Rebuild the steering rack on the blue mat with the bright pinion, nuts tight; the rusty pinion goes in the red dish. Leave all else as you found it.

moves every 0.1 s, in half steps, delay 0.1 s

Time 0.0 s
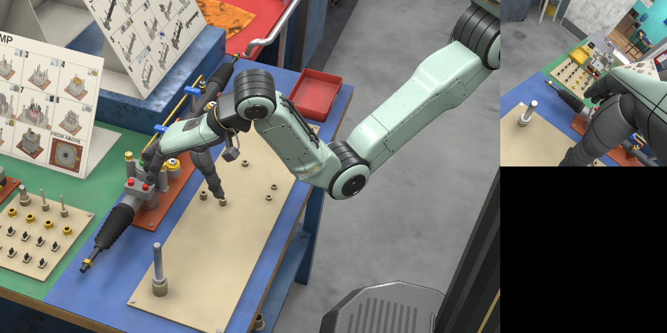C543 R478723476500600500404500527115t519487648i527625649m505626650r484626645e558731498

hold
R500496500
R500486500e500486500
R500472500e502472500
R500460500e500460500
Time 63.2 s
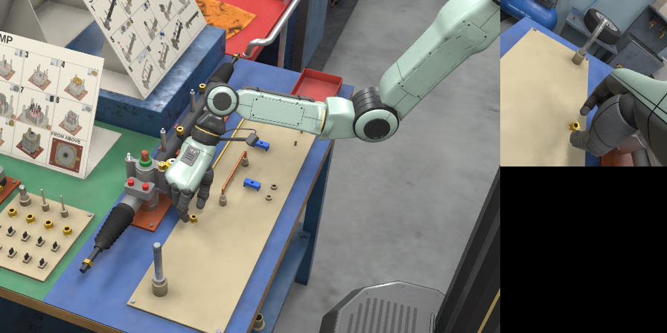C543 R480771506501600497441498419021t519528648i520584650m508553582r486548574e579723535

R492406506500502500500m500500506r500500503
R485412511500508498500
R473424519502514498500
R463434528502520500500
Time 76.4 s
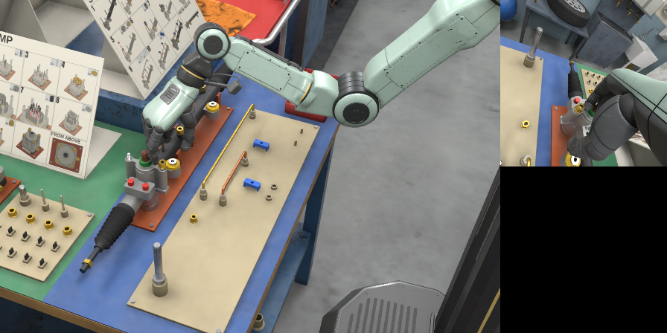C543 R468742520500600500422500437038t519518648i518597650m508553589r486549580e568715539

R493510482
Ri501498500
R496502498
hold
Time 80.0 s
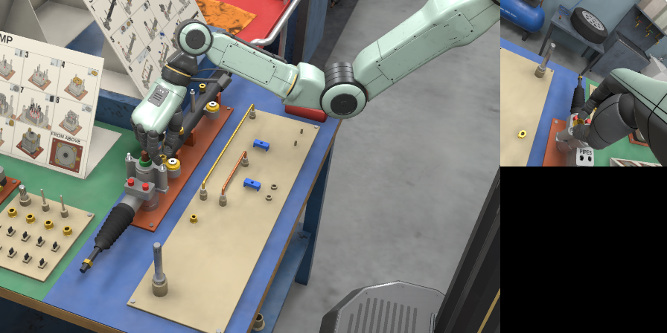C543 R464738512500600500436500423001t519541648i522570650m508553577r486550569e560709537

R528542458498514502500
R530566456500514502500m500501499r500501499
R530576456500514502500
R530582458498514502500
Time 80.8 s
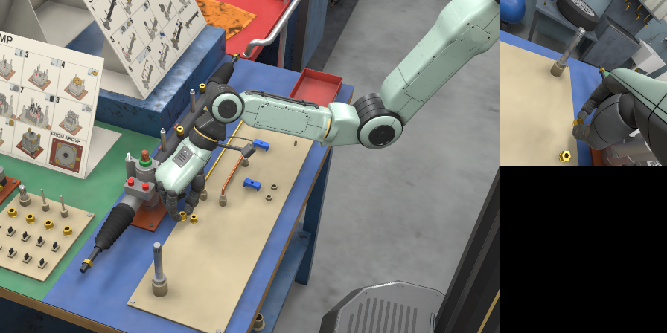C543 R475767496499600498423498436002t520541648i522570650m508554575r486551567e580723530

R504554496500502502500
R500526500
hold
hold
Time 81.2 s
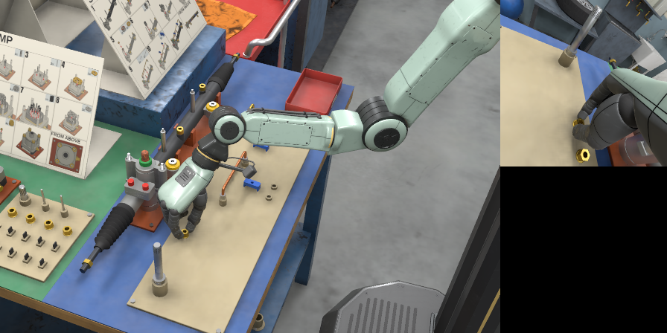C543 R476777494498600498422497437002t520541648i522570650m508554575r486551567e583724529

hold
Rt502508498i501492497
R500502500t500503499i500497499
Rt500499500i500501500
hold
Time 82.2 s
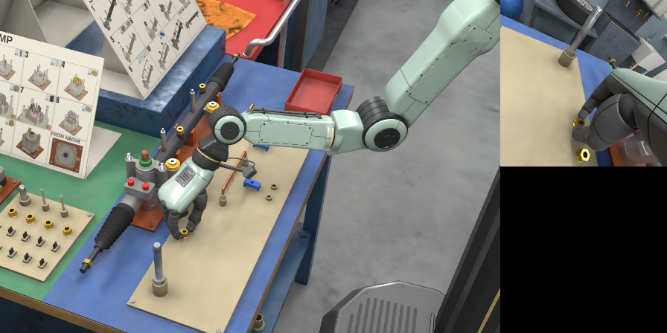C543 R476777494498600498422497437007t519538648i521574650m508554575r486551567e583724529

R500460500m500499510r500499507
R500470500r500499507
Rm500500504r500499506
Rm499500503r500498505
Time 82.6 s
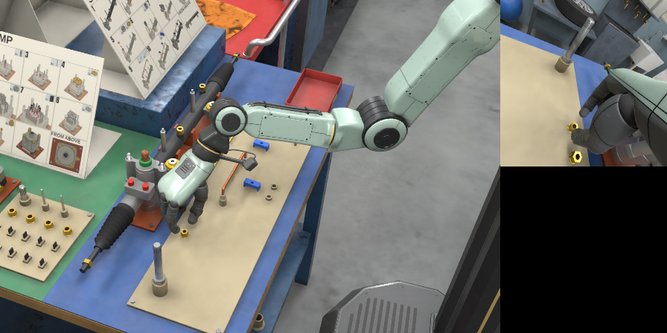C543 R476771494498600498422497437012t519534648i521578650m508552585r486550576e582724529

R500500500m499499504r500499503
Rm500500503
Rt500495502i500507502m500500506
Rt500481503i501520503m499506526
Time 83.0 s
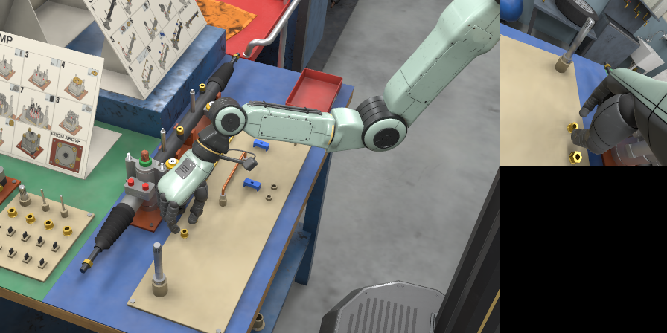C543 R476771494498600498422497437012t519534648i521579650m508552588r487548580e582724529

Rt500466502i504535501m498531551
Rt501463498i507537497m497557554
Rt501471496i507527496m501566534
Ri506513497m502540511
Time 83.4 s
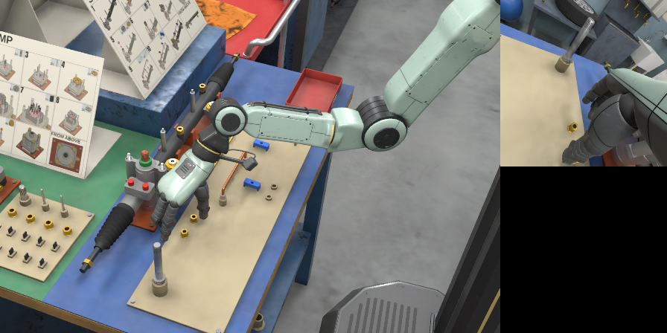C543 R476771494498600498422497437087t519498650i526617651m505592646r487548580e582724529

Rm503522500
Ri502501500
hold
Rm500502500
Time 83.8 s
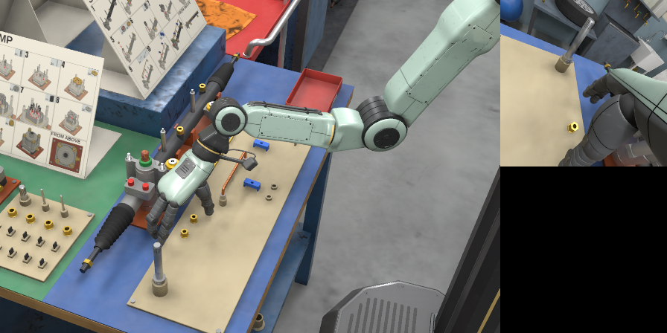C543 R476771494498600498422497437115t520488648i530626649m508624649r487548580e582724529

Rt500499500
hold
R500494500t500507501i500499500m500497500
R500472500t500511501i500495500m500494500
R496446504t500512501i500492500m500491500
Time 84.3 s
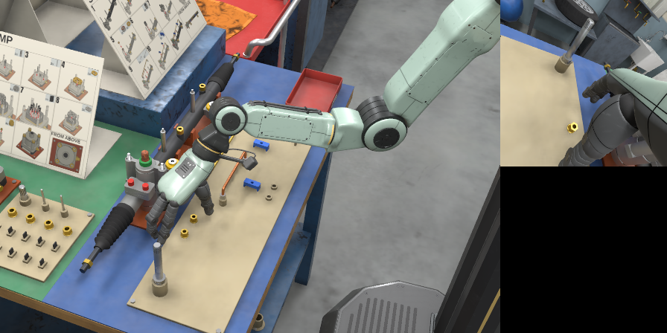C543 R476770494498600498422497437113t520491648i530622650m508624650r486548580e582724529

R483430517t500510500i501493499m500490500
R468426532t499510500i501494498m500489500
R456422542502500498500t499510500i500494499m500489500
R450418549t500511500i500492500m500489500
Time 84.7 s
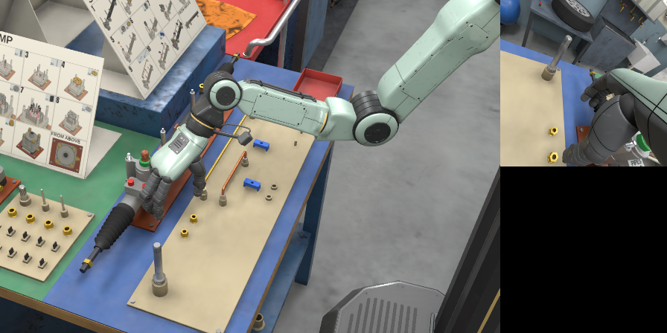C543 R471755499498600498422497437088t519504649i531612650m508611649r486548580e577721530

R447422553502500498500t500511500i500490500m500489500
R445432555t500504500i500489500m500489500
R443452557502500498500t500502500i500489500m500495500
R445478555502500498500t500502500i500495500m500496500
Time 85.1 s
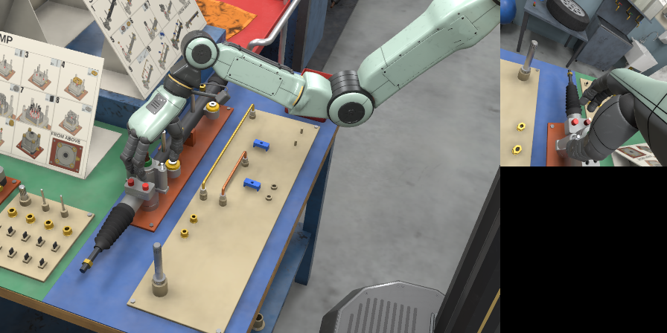C543 R460739511499600499422499437065t519515649i531600650m508598650r486548580e563712534

R464516536t500503500i500496500m500498500
R485546515t500501500i500499500m500499500
R498558502t500505500i500496500m500497500r500500498
R502550498t500499500i500500501m500500501r500500501
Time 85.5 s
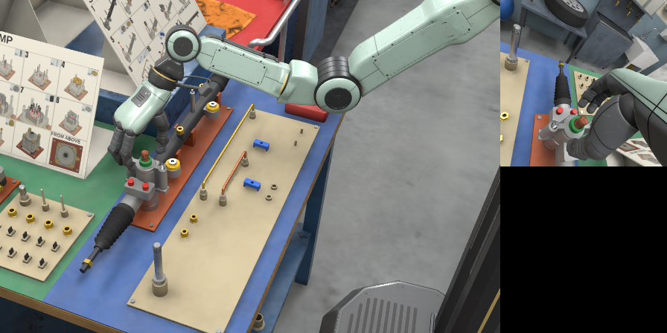C543 R453744518501600500423500437060t519516649i531595650m508595650r486548580e557705538

R502530500t500505500i500498500m500498500r500500499
Rt500499500i500501500m500501500r500500501
R500500500
hold
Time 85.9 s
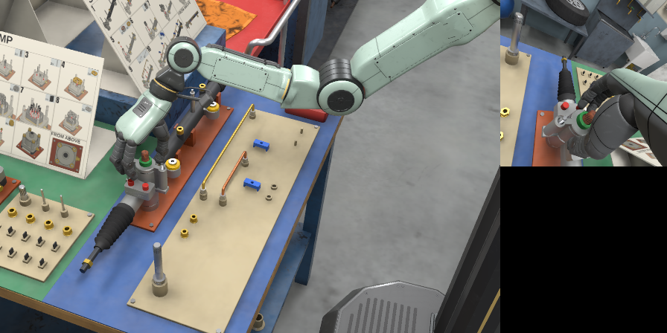C543 R453749518500600500422500437056t519519649i531594650m508594650r487548579e558707538

hold
hold
Rt500504500i500496500m500496500
Rt500507500i500493500m500493500
Rt500510500i500490500m500490500
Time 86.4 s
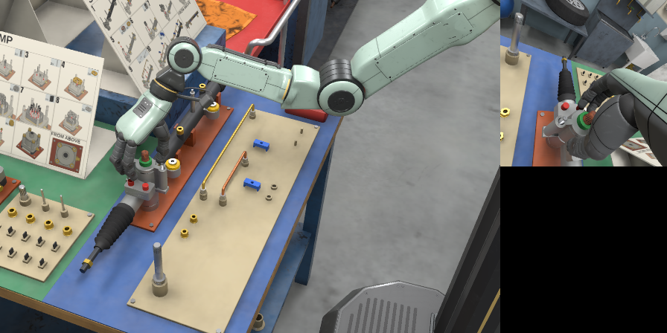C543 R453749518500600500422500437057t519518649i531594650m508594650r486548580e558707538

Rt500511500i500489500m500489500
Rt500499500i500494500m500495500
R500500500i500499500m500495500
Rt501510498i499495499m500496499r500500499
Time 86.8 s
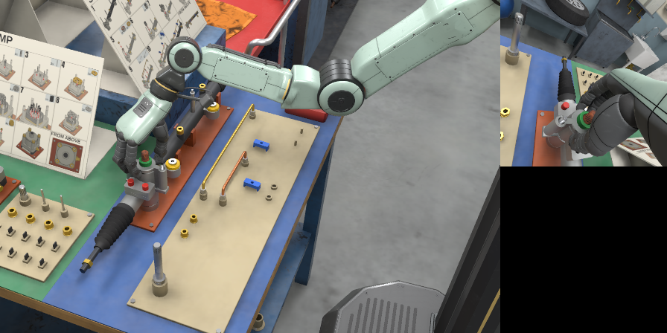C543 R453749518500600500422500437040t519525649i531584651m508584650r486548580e558707538

Rt502522495i499490497m500491496r500500496
Rt503530492i498486496m499488495
Rr500500496
R500490500i498485497m499487496r500500497
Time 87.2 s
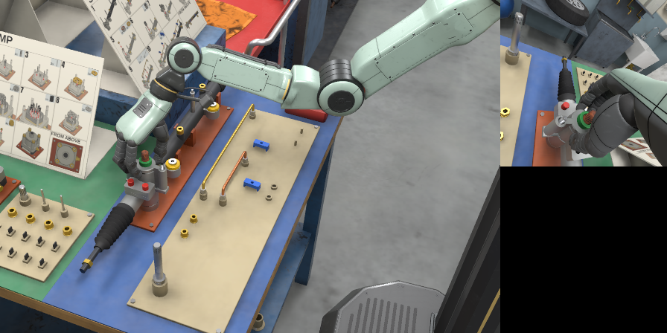C543 R453750518500600500422500437038t519526648i531583650m508583649r487548576e558707538

R500472500i498485496r500500497
R498450500r500501497
R500430500500500500500
R500418500t502528493m500487495r500501497
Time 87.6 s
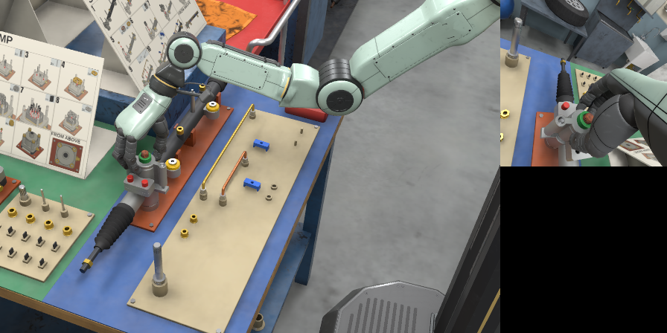C543 R453745518500600500422500437037t519526648i530583650m507582650r487549573e558706538

R500416500
R500426500r500501497
R500442500
R502460500
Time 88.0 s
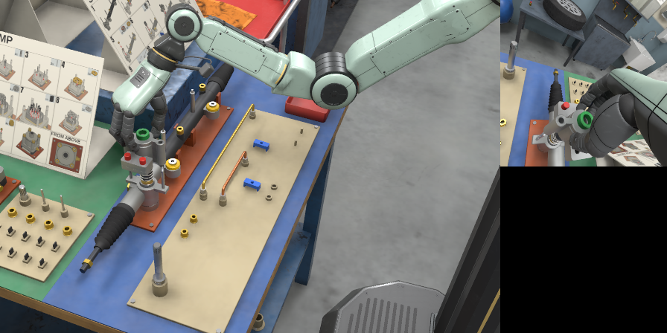C543 R453729518500600500422500437037t519526648i530583650m507582650r486550570e554702538

R502480500r500501499
hold
hold
hold
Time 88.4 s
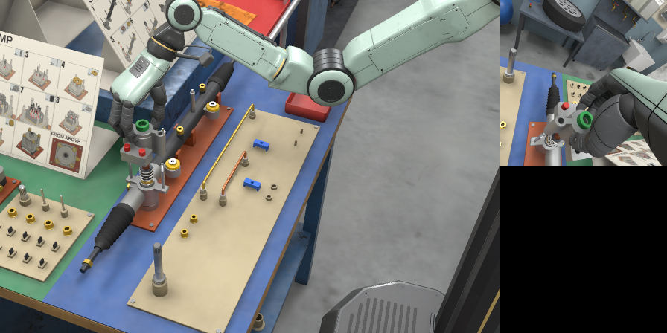C543 R453724518500600500422500437037t519526649i530583650m507582650r486551568e552701538

R512488493500506500500
R525482487500514500500
R541486478500520500500
R551494473500526500500
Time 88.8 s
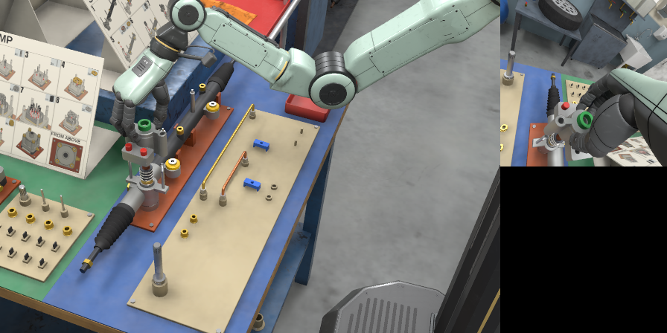C543 R455723516500600500419500441037t519526649i530583650m507582650r486551568e554703537

R555502471500528500500
R555508471500530500500
R553514471500530500500
R553522471500528498500
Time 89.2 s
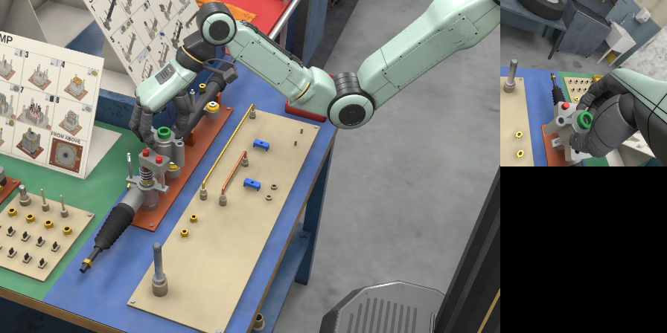C543 R467723510500600500409499459037t519526649i530583650m507582650r486551568e565713531

R551530471500526498500
R551536473500526500500
R551540473500526500500
R549542473502526500500
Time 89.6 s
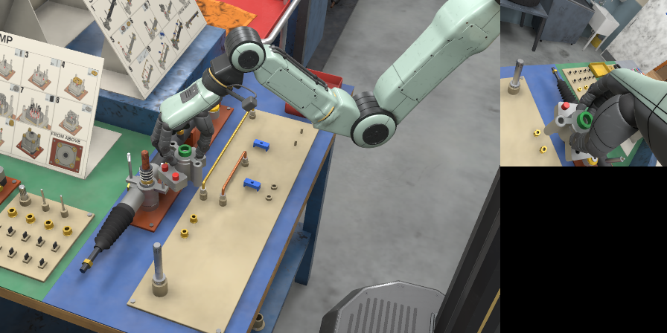C543 R478730504500600499402499480037t519526649i530583650m507582650r486551568e577721526

R549544473502526498500
R549544473500526498500
R549544473500526500500
R549544473500526500500
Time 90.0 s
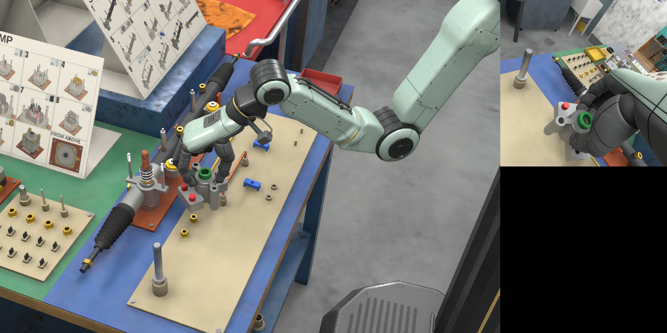C543 R488740498500600500400500500037t519526649i530583650m507582650r486551568e590727523

R549546475500526500500
R545550476500524500500
R539564478500520500500
R531574482500516498500
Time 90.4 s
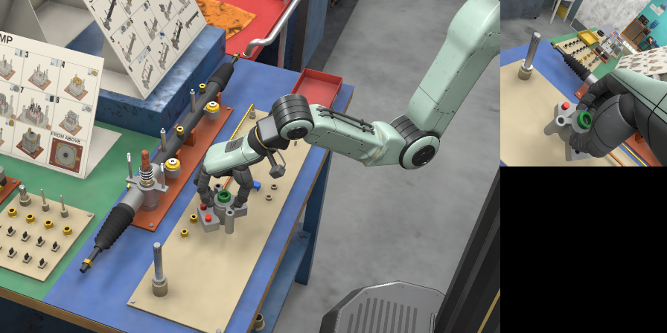C543 R499752492500600500402500520037t519526649i530583650m507582650r486551568e601731522

R518568491
R506548498500502500500
R502524500
hold
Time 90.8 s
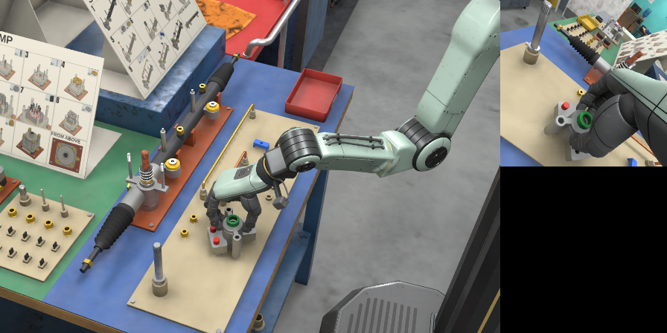C543 R503766489500600500404500527037t519526649i530583650m507582650r486551568e607733523

hold
R500496502
R500500502500502500500t502521495i499489497m500491497
Rt501507499i500496499m500497499
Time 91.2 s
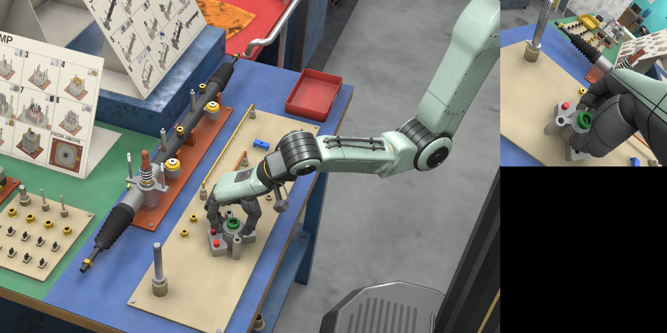C543 R503767489500600500404500527037t519526649i530583650m507582650r486551568e607733524

R500500500t500499500i500501500m500501500
hold
Ri500501500m500501500
Rt500500499i500501500m500501500
Rt500498500i500503500m500503500
Rt500495500i500507500m500508500r500499503
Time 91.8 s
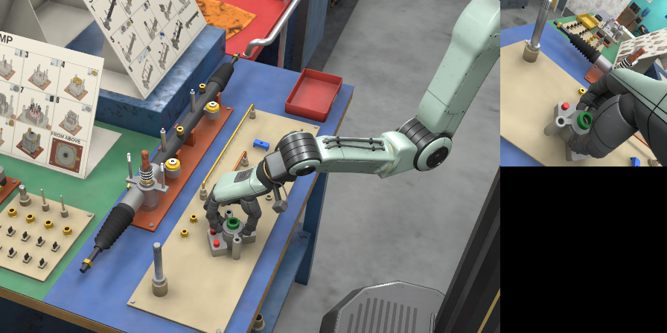C543 R503767490500600500404500528042t519523649i531585650m507584650r486551568e607733523

R500496500t501492500i500510500m500510500r500498507
R500470500t501495500r500497508
R500442500i500504500r500498508
R498430502m501501500
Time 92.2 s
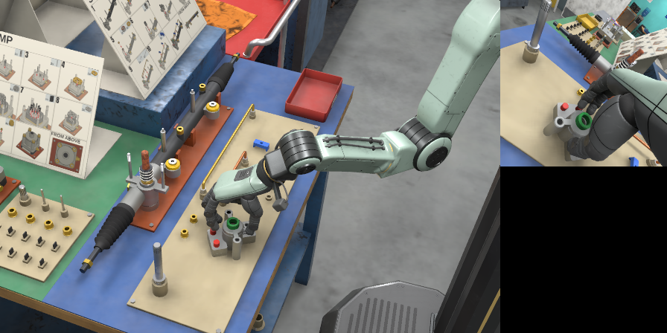C543 R503765490500600500404500528058t519517648i531594650m508594650r487549574e606733523

R492434504500504500500t500501500r500500503
R477448513500514500500
R461464522500522498500r500500501
R451472527500526498500
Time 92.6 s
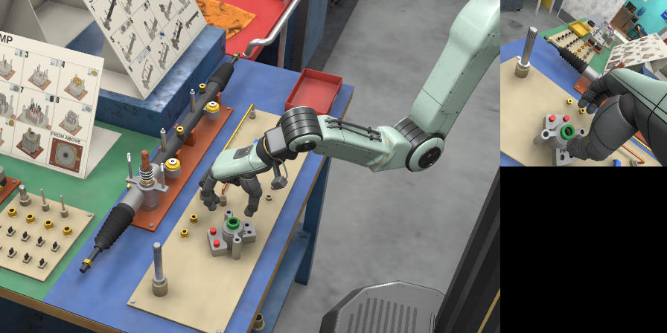C543 R501751491499600500405499532058t519517648i531595650m508595650r487548579e601731520

R449472527502528500500
R451472527502528500500
R451472529500528500500
R451472529500528500500
